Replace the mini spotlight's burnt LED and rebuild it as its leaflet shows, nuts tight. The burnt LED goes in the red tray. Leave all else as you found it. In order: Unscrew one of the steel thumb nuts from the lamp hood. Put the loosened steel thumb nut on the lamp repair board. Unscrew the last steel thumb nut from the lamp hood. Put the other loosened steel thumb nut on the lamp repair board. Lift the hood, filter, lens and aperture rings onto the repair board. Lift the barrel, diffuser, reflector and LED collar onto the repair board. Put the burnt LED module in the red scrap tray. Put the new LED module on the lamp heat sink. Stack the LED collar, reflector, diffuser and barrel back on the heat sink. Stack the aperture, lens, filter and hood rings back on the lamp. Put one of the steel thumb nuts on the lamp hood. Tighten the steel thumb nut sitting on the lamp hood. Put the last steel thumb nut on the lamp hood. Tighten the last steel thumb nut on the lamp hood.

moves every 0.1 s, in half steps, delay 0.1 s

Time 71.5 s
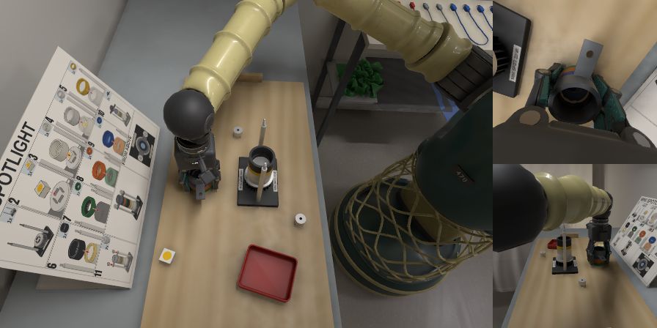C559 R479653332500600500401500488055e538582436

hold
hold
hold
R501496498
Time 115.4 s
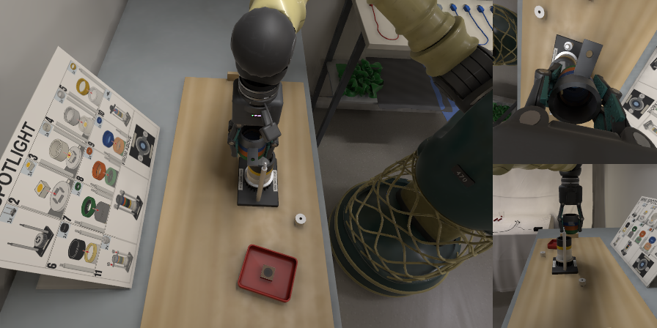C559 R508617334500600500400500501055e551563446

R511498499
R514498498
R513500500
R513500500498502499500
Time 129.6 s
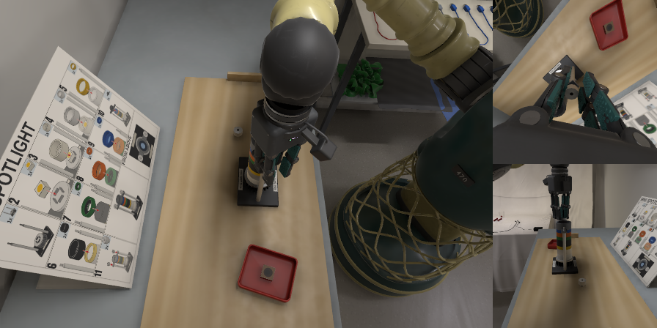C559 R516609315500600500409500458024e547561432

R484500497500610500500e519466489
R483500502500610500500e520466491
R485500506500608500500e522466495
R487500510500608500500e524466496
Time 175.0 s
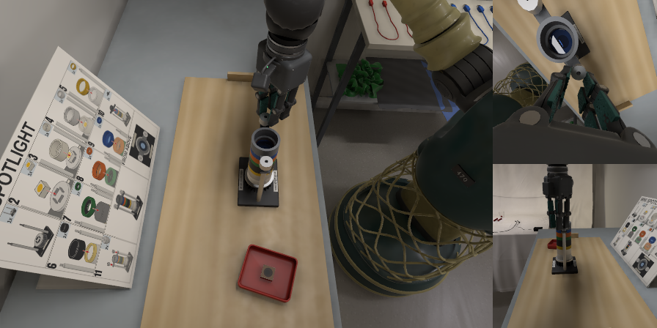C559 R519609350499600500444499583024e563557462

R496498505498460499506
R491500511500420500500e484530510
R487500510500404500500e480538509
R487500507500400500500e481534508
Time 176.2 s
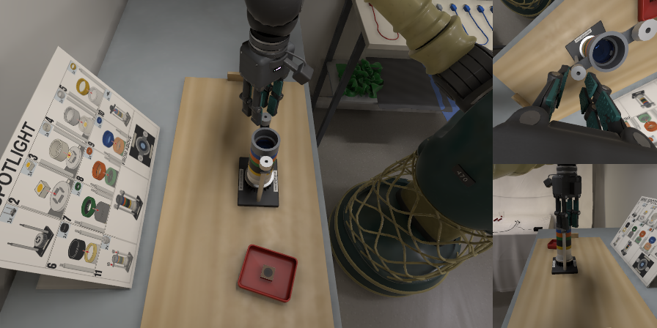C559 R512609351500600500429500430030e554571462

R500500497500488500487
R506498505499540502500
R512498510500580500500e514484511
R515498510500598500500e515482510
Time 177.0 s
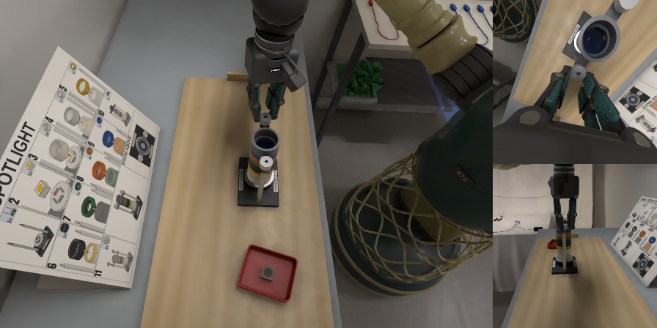C559 R514609352499600500401499485024e557567464

R518498494500598497500e515470497
R517498491500598497500e516468493
R514498488500598497500e516468490
R513498487498592499507e516470490
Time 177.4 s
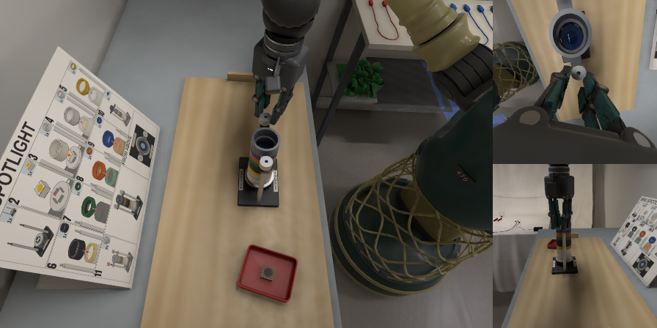C559 R518609351499600501418499557024e561560463

R507498491498558499500e511480493
R502498497498512499510e501498498
R496498505500460500506
R491500511500420500500e486530512
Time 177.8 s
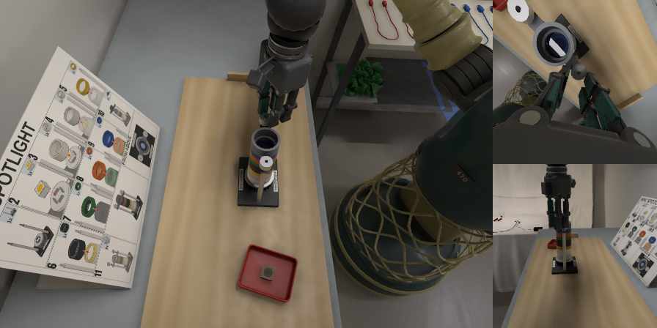C559 R519609349500600500449500586033e563556461

R488500511500404500500e482538513
R485500509500400500500e481534508
R483500505500400500500e482530503
R484500500500400500500e482528501
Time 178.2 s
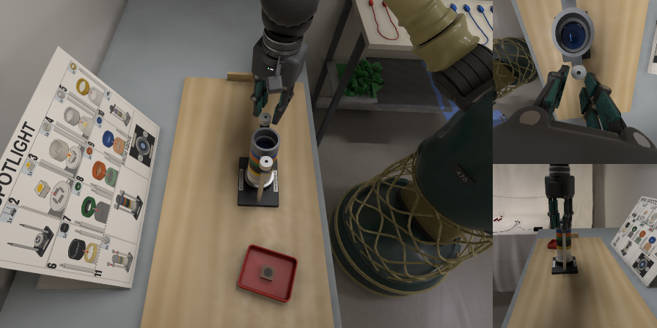C559 R517609352500600500407500536030e559563463

R484500497499400502500e483526496
R485500496499402502500e484524495
R486500492500402500500e482522491
R486500489502400501500e482520488
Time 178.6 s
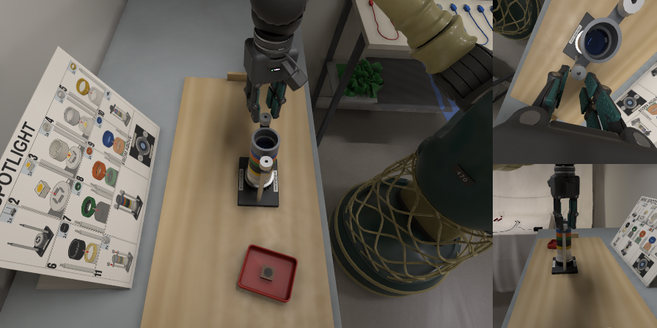C559 R513609352500600500408500461030e556569463

R489500488500406503497e484518488
R496498492499444502500e491512493
R500500497500488500500
R505498504500540500490
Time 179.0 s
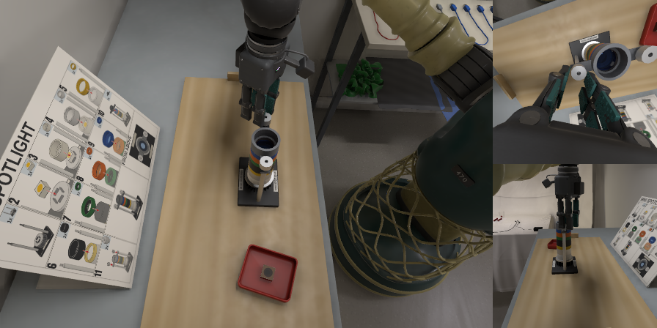C559 R511609350500600500448500415027e552573461

R511498509500580500500
R515498510500596500500e516482512
R517498508501600498500e514484511
R517498504500600497492e517478508
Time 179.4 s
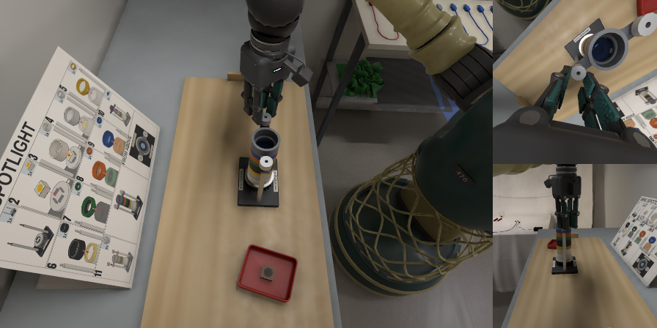C559 R512609351499600500414499449024e555570463

R517498501500598500500e519474505
R518498497501598498500e517474501
R518498494500600497500e517472498
R517498491498600499500e517470495
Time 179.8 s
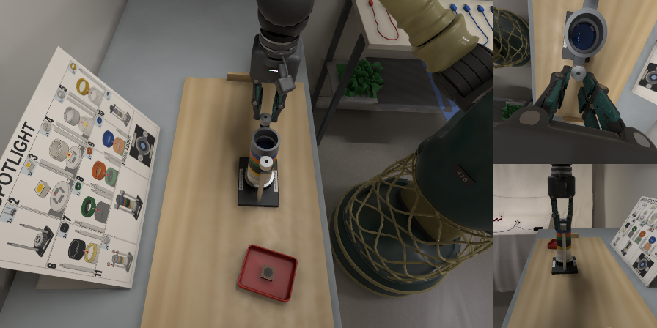C559 R516609352499600500403499523024e559564464

R514498488500600497500e516468490
R513498487500592497500e514470488
R507498491498556499500
R504498495500520500500
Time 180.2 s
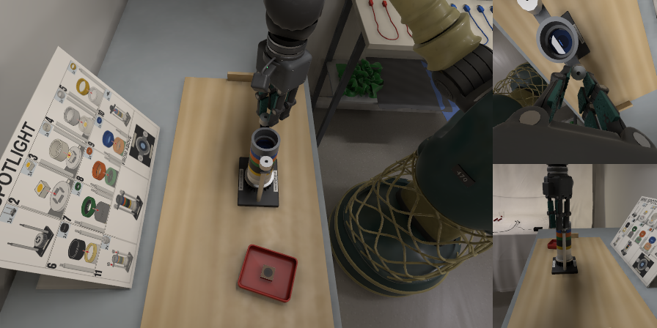C559 R519609350500600501444499583024e562557462

hold
hold
R498498506500456500510
R491498511500414500506e486532514
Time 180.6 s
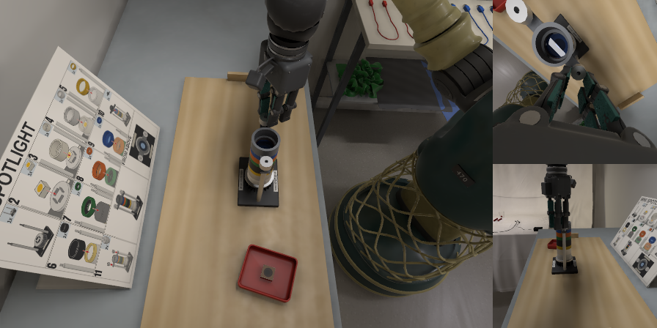C559 R519609349500600501452499588024e563556461

R488498511500400500500e480538512
R485500509500400500500e481534508
R483500505500400500500e483530505
R483500502500400500500e483528499
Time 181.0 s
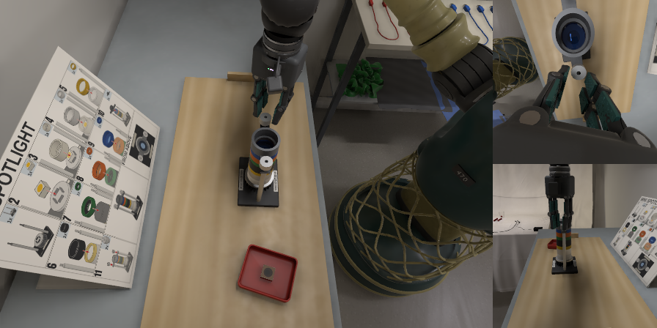C559 R517609352500600500407500536030e559563464

R484500497499400502500e483526496
R484500495499400502500e482524493
R486498492502402501500e482522491
R488500490502402501500e482520488
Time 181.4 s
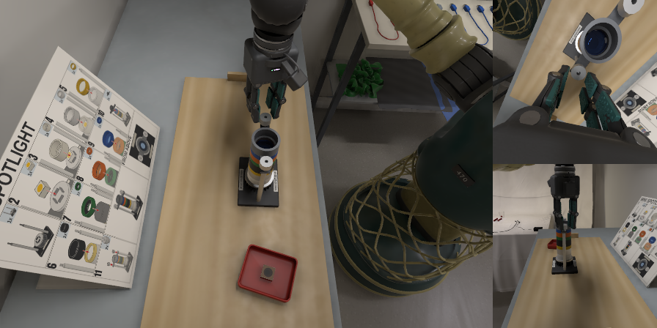C559 R513609352500600500408500461030e555569463

R490500487500408500497e483518489
R495498491499444502500
R500500497499488502489
R506500505500538500500
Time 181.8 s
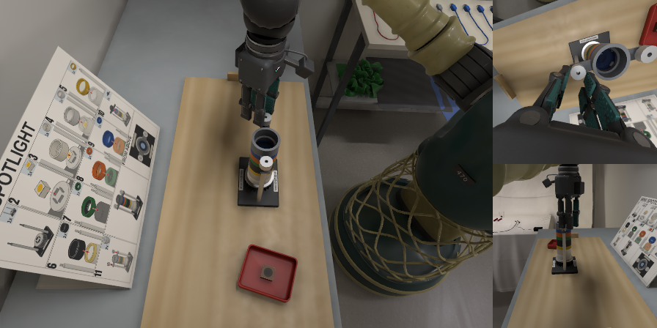C559 R511609350500600500448500415027e552572461

R511498509501580498500e515484510
R515500510500598500500e517484511
R517498508501600498500e517480511
R517498504501600498500e518476507
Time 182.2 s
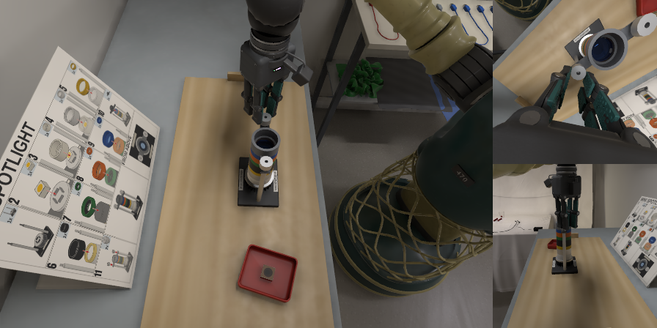C559 R513609351499600500414499450024e555570463

R519498502501600498500e517474504
R520500498500600497500e517474501
R518500494500600497500e517470498
R517498491500600497500e516470493
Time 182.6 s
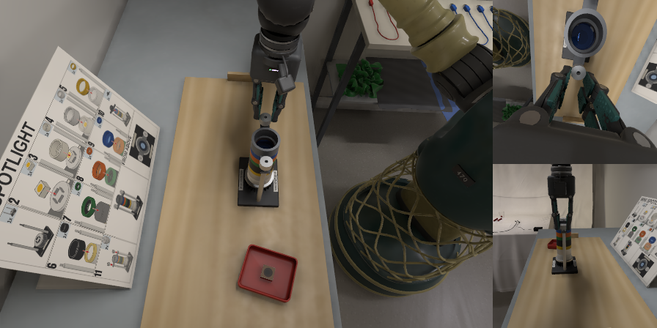C559 R516609352499600500403499523024e559564464

R514498488501598498500e516468490
R513498487500592500507e514468488
R507498491500558500500
R502498497498514499510
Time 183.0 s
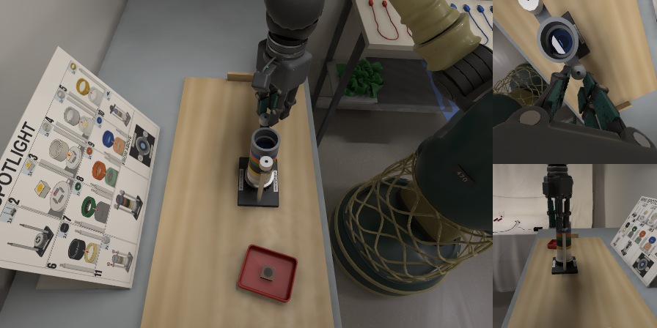C559 R519609350499600501443499582024e562558462

R496498505498460499506
R491500511500420500500e486530512
R487502510500402500500e481538511
R485502509500400500500e482534506
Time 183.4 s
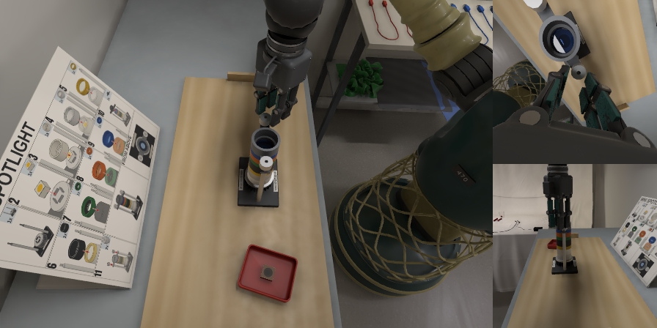C559 R519609351500600500427500568030e561560463

R485500506500402500500e483530505
R486498502500400503500e483528499
R484500497500400503500e483526496
R484500495500402500500e482524493
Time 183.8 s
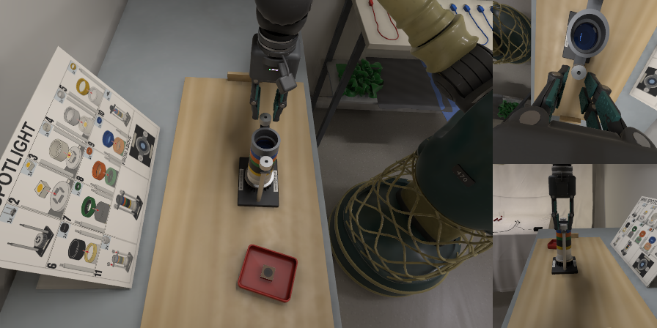C559 R515609352500600500400500498030e557567464

R483500492500400500500e482520491
R488500490500400500500e483520489
R492500488500408500497e483518489
R495500491499444502500e491510493
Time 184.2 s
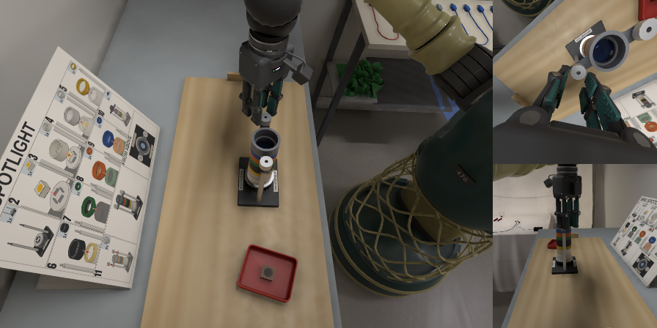C559 R512609351500600500429500430030e553571462

R498498496500484503480e498502499
R503498502502520501500
R506498505500544500500
R508498506500554500500
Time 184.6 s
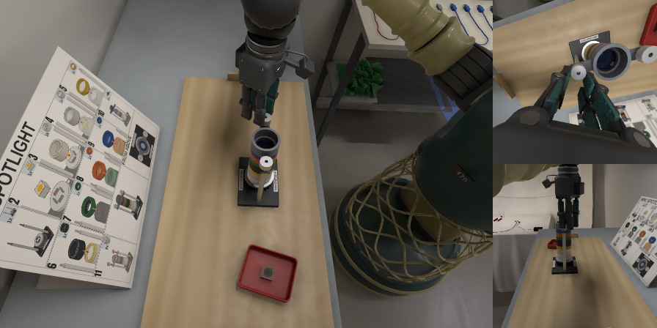C559 R511609350500600500443500418024e552572461

R508498506500556500500e508492506
R509498505500556500500e507494508
R510498503498554499500e509490505
R510498503498554499500e511488506
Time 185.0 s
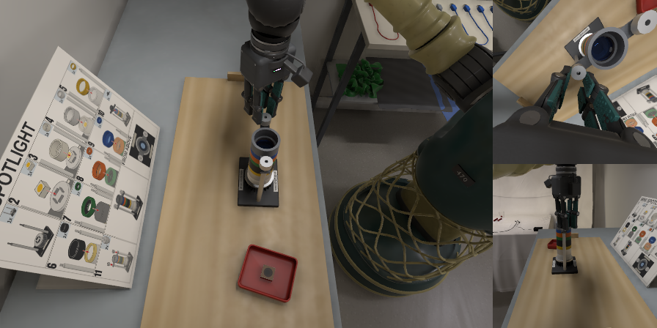C559 R512609351499600500415499448023e554570463

R512498502501556498500e510486503
R510498500501554498500e509486502
R510498500500554497500e509488502
R511498499498554499500e509486502
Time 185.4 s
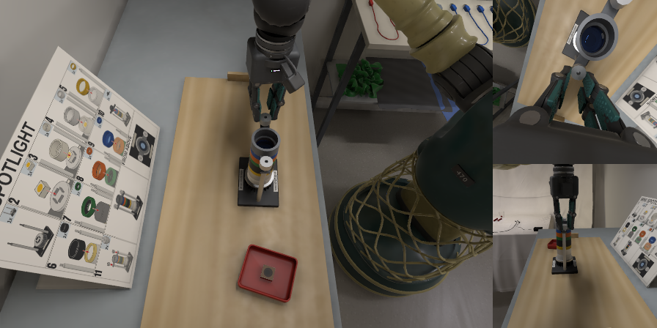C559 R514609352499600500401499487023e557567463

R511498499500552500500e510486500
R508496499501540498500e506490499
R507496498501526498500
R504498498500520500500
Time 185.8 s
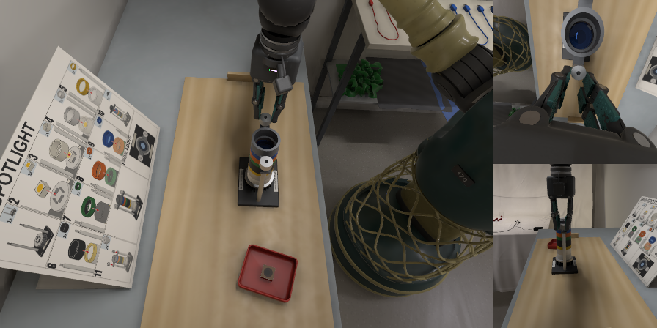C559 R516609352499600500403499524023e558565464

R504498498498518499500
R504498498498518499500
R504498498500518500500
R504498498500518500500
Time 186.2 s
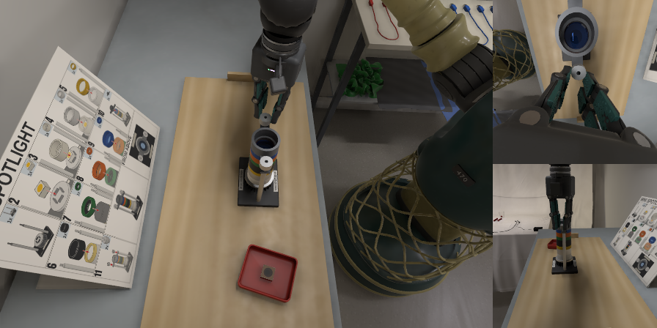C559 R517609352500600500407500537023e559563464

R504498498500520500500
R504498498500520500500
R504498498500518500500
R504498498500518500500
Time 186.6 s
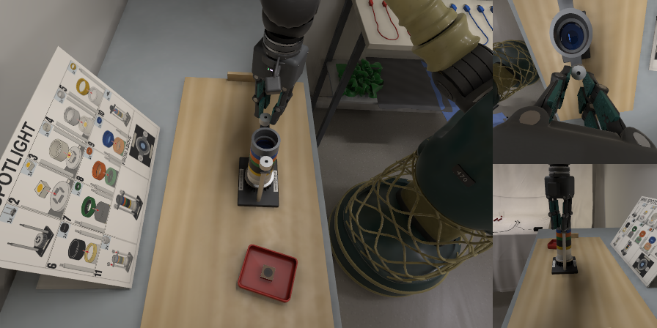C559 R518609351500600500413499550023e560562463

R504498498500520500500e500500500
R504498498500520500500
R502498497498520499500
R500500500500496500500
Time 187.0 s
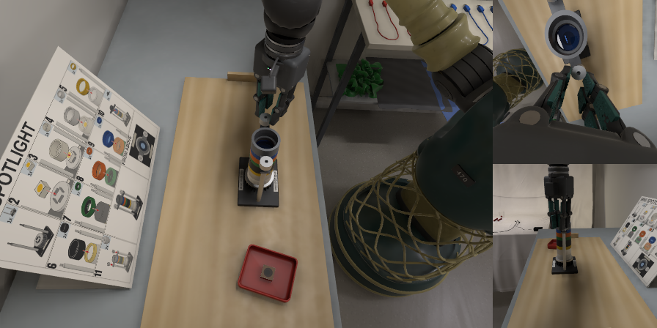C559 R518609351500600500421499561023e560561463

hold
hold
hold
hold
R500500500500498500510
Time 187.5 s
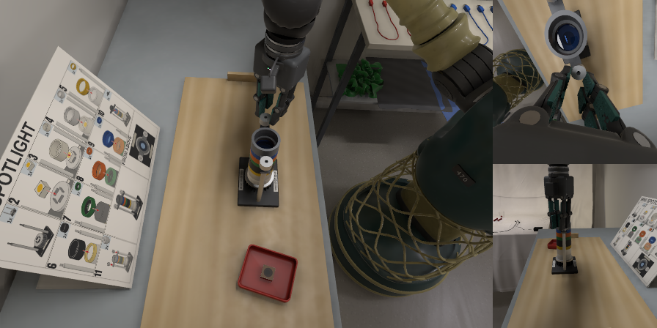C559 R518609351500600500420500560023e561561463

R500500500500498500507
hold
R501498498
R501492498
